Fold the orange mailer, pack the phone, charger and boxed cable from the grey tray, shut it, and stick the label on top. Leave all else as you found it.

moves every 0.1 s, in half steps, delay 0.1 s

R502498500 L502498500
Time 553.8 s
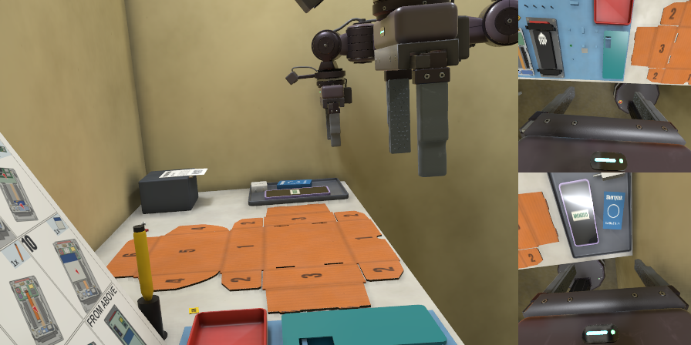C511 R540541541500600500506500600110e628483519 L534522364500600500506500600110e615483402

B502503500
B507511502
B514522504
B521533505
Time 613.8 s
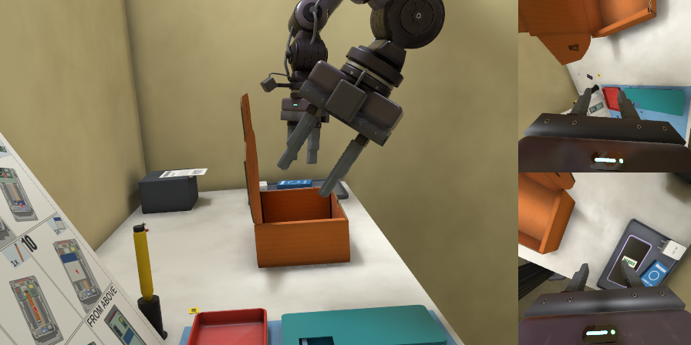C511 R519546512487599493449499586060e579426539 L510532399442581502576555464049e520436335

R498506520500520500518
R494516546500540500500
R492526562500554500500
R492532568500560500500
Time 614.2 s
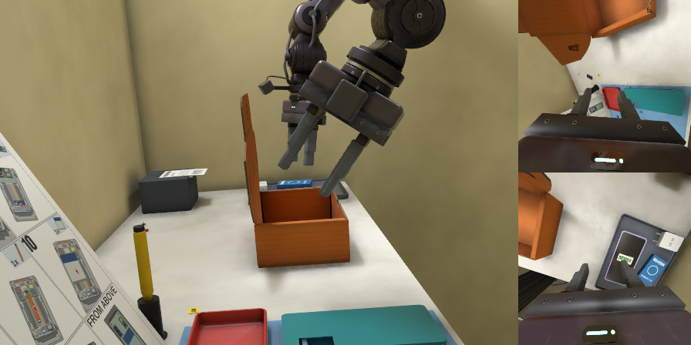C511 R518548518487599495463499593060e579427539 L510532399442581502576555464049e520436335

R493544554500548500500
R496554534500530500500
R500552514500514500500
R502542502
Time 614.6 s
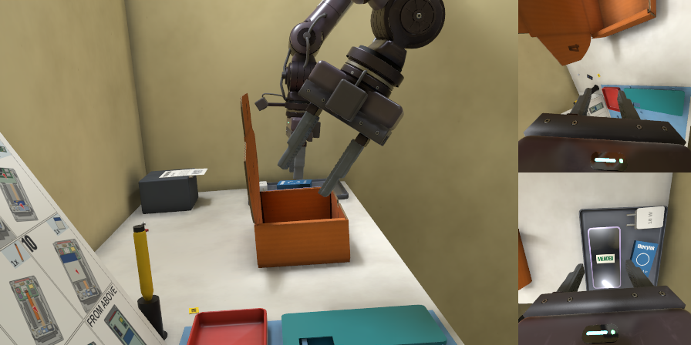C511 R516558530486599500498500600078e577434537 L510532399442581502576555464049e520436335

R502530498
R502520498
R502514498
R502510498500500500482
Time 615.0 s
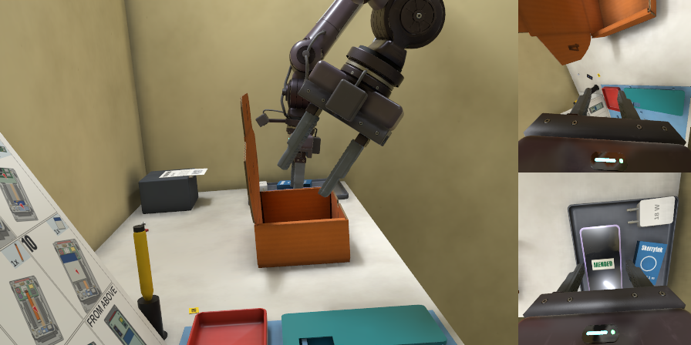C511 R516566530486599500500500600078e575440534 L510532399442581502576555464049e520436335

R502506498
R500500498
hold
hold
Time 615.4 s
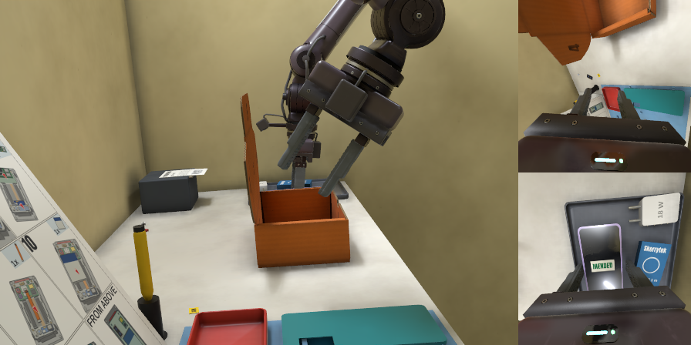C511 R516568530486599500500500600074e575442533 L510532399442581502576555464049e520436335

hold
hold
hold
R502472498
R502444498
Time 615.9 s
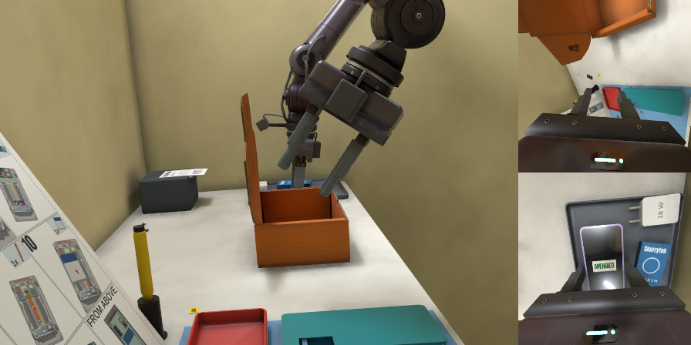C511 R516567530487599500499500600070e575442533 L510532399442581502576555464049e520436335

R503418494500498500500
R506404485500490500500
R507422457500462500500
R513454423500434500500
